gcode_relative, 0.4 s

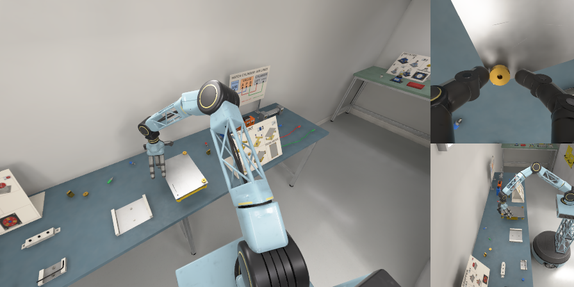R 806 198 122, 0 0 -100, -96 26 0, 32, tips 0 -29 176, 30 123 159, 0 27 178, -30 125 157. Base. Camera 16 170 928, 68 -30 -67, -40 -92 0

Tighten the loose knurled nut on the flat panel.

G91 G1 X0.2 Y-1.0 Z0.6 A0.1 B-0.2 C38.7 S32.4
